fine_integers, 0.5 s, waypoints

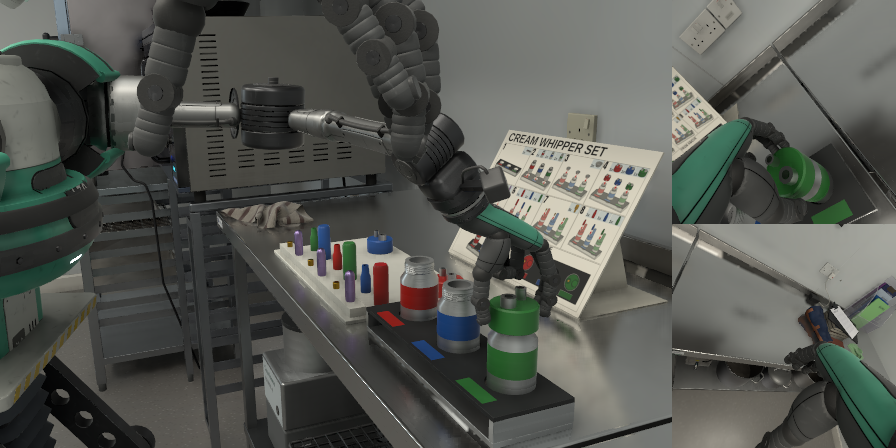R 339 -403 397, -1 0 -100, 98 -19 -1, 96, tips 15 -12 123, 21 106 124, 4 106 125, -13 107 122, -28 104 102. L 590 5 135, 0 -2 -100, -96 -29 1, 62, tips 15 -8 124, 24 -85 126, 6 -86 125, -10 -40 66, -22 -40 59. Base. Camera 351 -692 426, 5 97 -25, 100 -6 -3
33899,-40339,39743,-24221,-19974,126,9600,1495,-1204,12306,2111,10564,12424,395,10633,12532,-1254,10668,12163,-2815,10436,10223,58977,547,13539,25112,-18606,168,6241,1506,-800,12423,2356,-8531,12556,608,-8551,12514,-970,-4049,6582,-2172,-3964,5872,0,0,0

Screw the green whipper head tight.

33922,-40339,39751,-24216,-19973,117,9600,1492,-1200,12307,2112,10562,12425,393,10631,12533,-1256,10666,12164,-2816,10434,10224,58920,421,13610,30434,-7481,86,6236,1502,-729,12423,2347,-8566,12557,606,-8532,12512,-971,-4052,6592,-2075,-3866,5984,6,-2,-1
